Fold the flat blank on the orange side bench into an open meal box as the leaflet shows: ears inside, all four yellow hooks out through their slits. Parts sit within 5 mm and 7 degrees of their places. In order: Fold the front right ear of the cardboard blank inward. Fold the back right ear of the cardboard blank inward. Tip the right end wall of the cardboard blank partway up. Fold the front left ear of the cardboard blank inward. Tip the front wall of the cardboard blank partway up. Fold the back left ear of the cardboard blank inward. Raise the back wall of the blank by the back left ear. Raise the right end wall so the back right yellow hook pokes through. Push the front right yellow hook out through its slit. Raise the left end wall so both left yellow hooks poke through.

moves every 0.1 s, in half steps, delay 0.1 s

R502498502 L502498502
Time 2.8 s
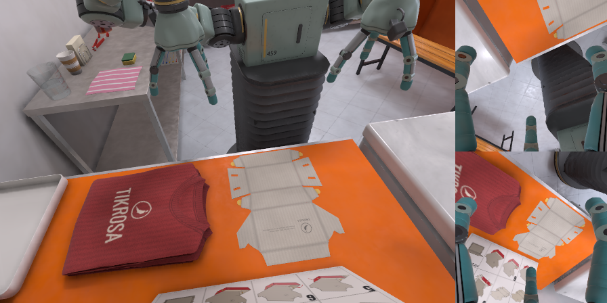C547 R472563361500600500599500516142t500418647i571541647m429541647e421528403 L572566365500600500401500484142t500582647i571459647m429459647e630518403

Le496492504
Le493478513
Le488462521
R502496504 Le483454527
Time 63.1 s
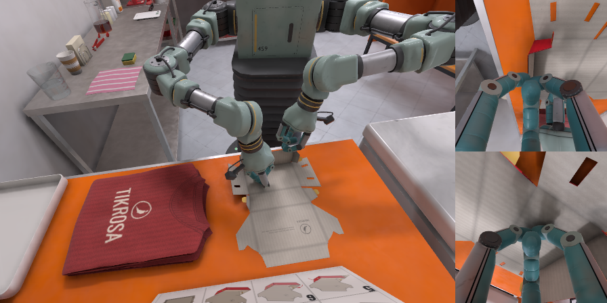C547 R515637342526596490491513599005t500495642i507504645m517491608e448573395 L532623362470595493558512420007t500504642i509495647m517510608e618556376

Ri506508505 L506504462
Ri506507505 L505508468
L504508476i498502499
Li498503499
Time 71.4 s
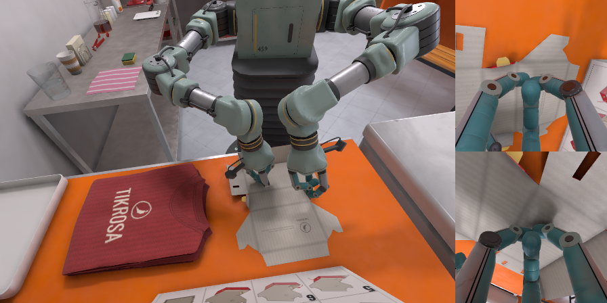C547 R515636343526596490490513599007t500495642i509506648m517491608e448572395 L541627324517593468565466432007t500504641i509494647m517510608e591549373

R499478506498500502500i507505502 L510494497525530512500
R501482512490496503500i501500498 L510494497525532514500
R502490518482494504500i495495496 L510494497525534516500
R502496524474492504500i494495497 L512496497524534518500
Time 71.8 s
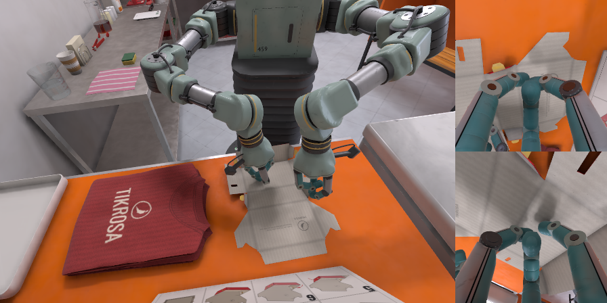C547 R515633344524596487489516598011t500496641i514509648m517491608e446570396 L542626323505598482553482417007t500504641i509494647m517510608e597551373

R502502522476492504500i495496498 L512498497524534518500
R501508516 L514498495522534520500
R501514508 L511498495522534520500
R500518504 L513500495520534522500
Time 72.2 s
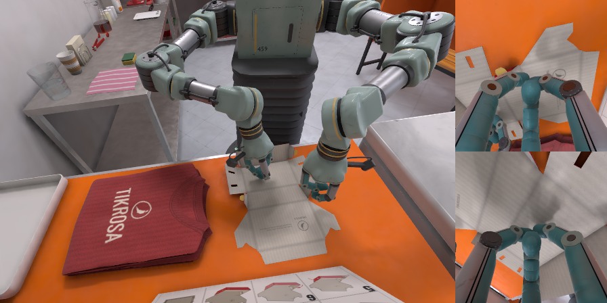C547 R515634346523595477485527595007t500496641i510506647m517491608e443571397 L543626323493600494538497408007t500504641i509494647m517510608e600554373

R500520502 L510502497520534524500
R500520502 L510504499518534524500
R500518502 L506504499514530521500
Ri500500502 L504502498510524519500
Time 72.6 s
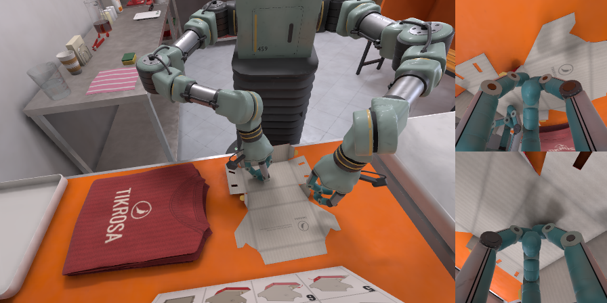C547 R515637346524594477485527595006t500495641i508504645m517491608e442573397 L545626322479597509517513402007t500504641i509494647m517510608e601560372

R502514502500500500500i501501503 L502502500507516513500
Ri501502503
Ri502503504 L502500502502504502500
Ri503503504
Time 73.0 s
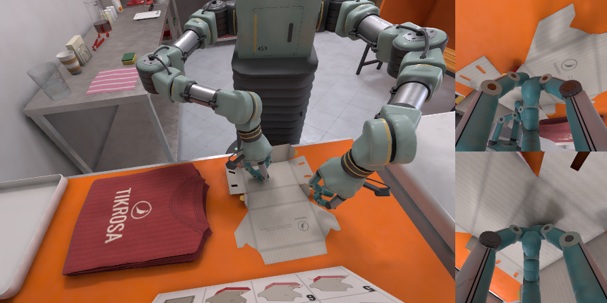C547 R515637346524594477485527595005t500495642i507504645m517491608e442573398 L545627322474596514509517402007t500504641i509494647m517510608e600562372

Ri505504504
Ri507506505
Ri509507506
Ri510508506
Ri512508506 L502500502
Ri514509506
Ri515510506
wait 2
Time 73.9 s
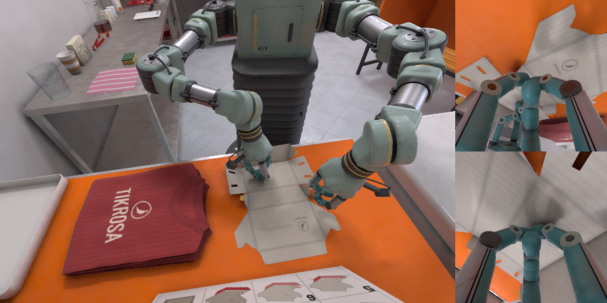C547 R515637346524594476485527595006t500495642i508505646m517491608e442573397 L545627322474596514509517402007t500504641i509494647m517510608e600562372

Ri513508506 L502498502
Ri511507506
Ri510506506 Lt500501500m500500501
Ri509506505 Lt500497501i500500501m499500508
Ri508505505 Lt500482498i503496505m492496528
Ri507504505 Lt500470493i506493507m478488540
Ri506504505 Lt500469489i502495506m471484535
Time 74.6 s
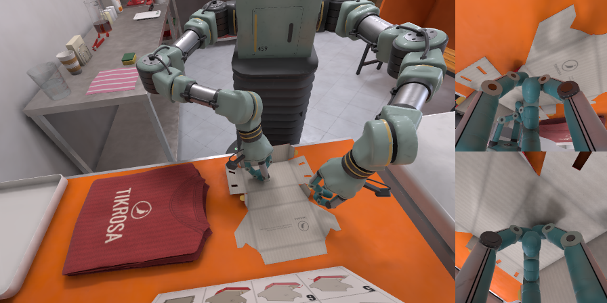C547 R515637346524594476485527595006t500495641i508504645m517491608e442573398 L545627322474596514509517402008t500496643i512491651m515507626e600562372

Ri506503505 Lt500470484i497499502m473488524
Lt500476484m477493516
Lt500482489i500503500m486497508
Ri508505505 Lt500488492i497506497m483495507
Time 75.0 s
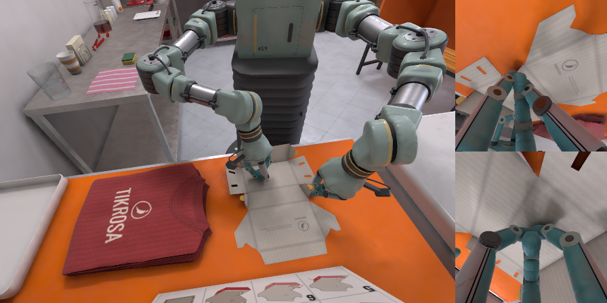C547 R515637346524594477485527595006t500495642i507504645m517491608e442573398 L545627322474596514509517402020t500490646i516480656m517493642e600562372

Lt500495497i495510486m480498497
Ri509506506 Lt500505500i494511467m475499481
Ri510507506 Lt500509502i501507458m474494472
Ri511507506 Li501504467m476495481
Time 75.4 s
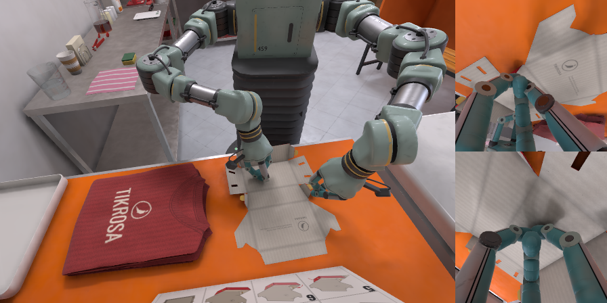C547 R515637346524594477485527595006t500495642i507504646m517491608e442573398 L545627322474596514509517402006t500492647i511488636m507494624e600562372

Ri512508506 Lt500504500i504501483m488495489
Ri513508506 Lt500504500i504500493m492499496
Ri513509506
L502500504t500502500i502500497m495500500
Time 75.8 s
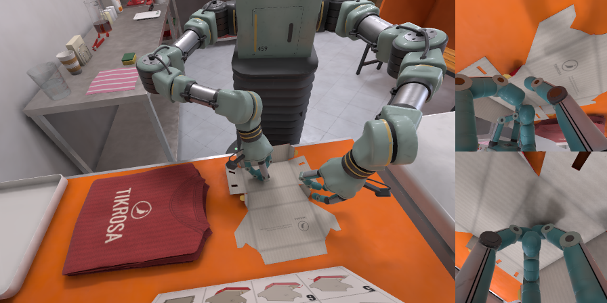C547 R515637346524594476485527595006t500495642i508504646m517491608e442573397 L545627322474596514509517402006t500498647i515491611m490489608e600562372

R502516502 L509508511
R502518502i512508506 L518518520500498500500
Ri512507506 L516526524m499500500
Ri511506506 L508530519
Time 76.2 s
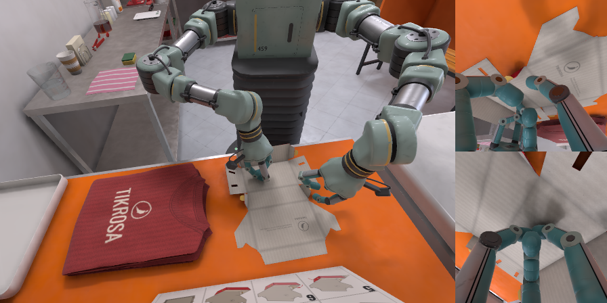C547 R515637346524594476485527595006t500495642i508505645m517491608e442573397 L546628323474596514509517402009t500500647i517491608m485490608e602562372

L501526514m499501501
Ri510506506 L497518512
Ri509505505 L497510512
L497504512m499500500
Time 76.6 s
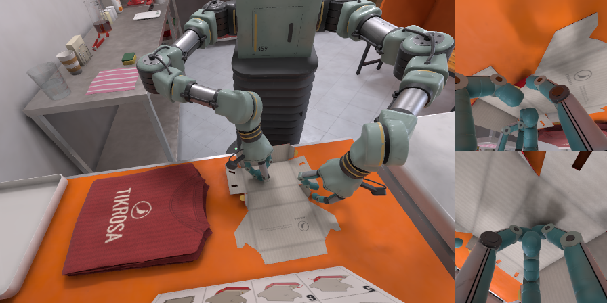C547 R515637346524594476485527595006t500495642i507504645m517491608e442573398 L547633326474596514510517402009t500500647i517491608m484490608e606565373

L497502512
Ri509504505 L497500512
Ri508503505 L497500510
L499498508498500500500t500499499
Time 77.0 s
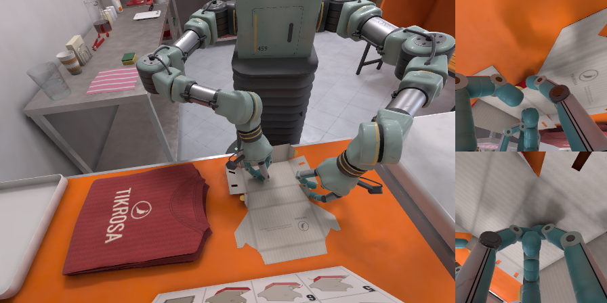C547 R515637346524594477485527595006t500495642i507504645m517491608e442573398 L546634328474596514510517402010t500501647i517491608m483490608e607565373

Ri507502505 L499494508494498499500
L499490508490498499500
R504516502i507502505 L499486510486498499500
L499484512482498498500
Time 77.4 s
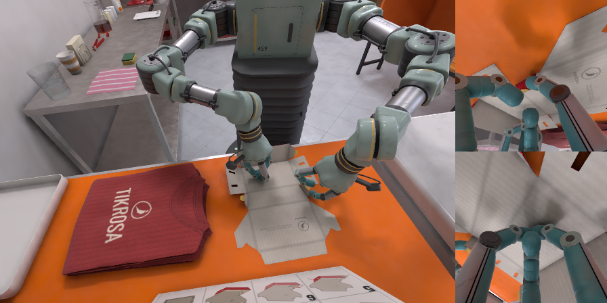C547 R515637346524594477485527595006t500495642i507504645m517491608e442573398 L546633329474596511510514402010t500500646i517491608m483490608e609564373

L499480516478498498500
Ri508503505 L498480520474496498500
Ri508504505 L498480524474496498500e529472509
L497480528472496495500
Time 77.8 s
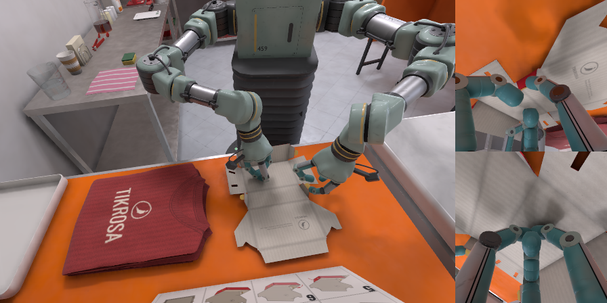C547 R515637346524594477485527595006t500495642i507504645m517491608e442573398 L546630331476597497512500401010t500500647i517491608m483490608e616560375

L497482530472496495500
Ri508505505 L497484530470496497500
L497488532470498497500
Ri509505506 L495488532472498497500
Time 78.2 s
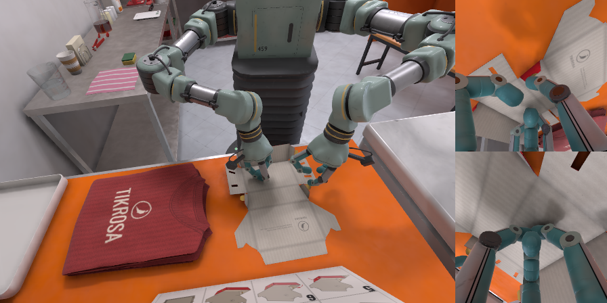C547 R515637346524594476485527595006t500495642i507504645m517491608e442573398 L545628335478596481514484402010t500500646i517491608m483490608e620555377

L495492532474498498500
Ri509506506 L495494530476496498500
L496496526476496498500
Ri510507506 L498498524480498498500
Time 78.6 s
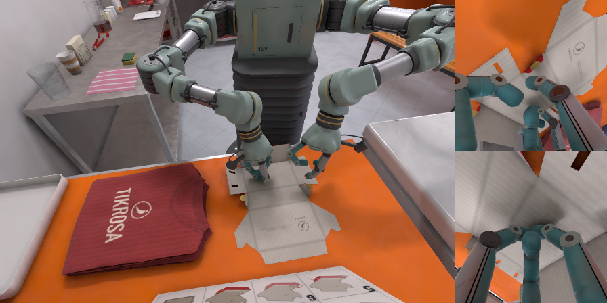C547 R515637346524594476485527595006t500495642i507504645m517491608e442573398 L544626339480592468515470406010t500500646i517491608m483490608e621553377

L498500518484498499500
L499500514488500499500
Ri511507506
hold
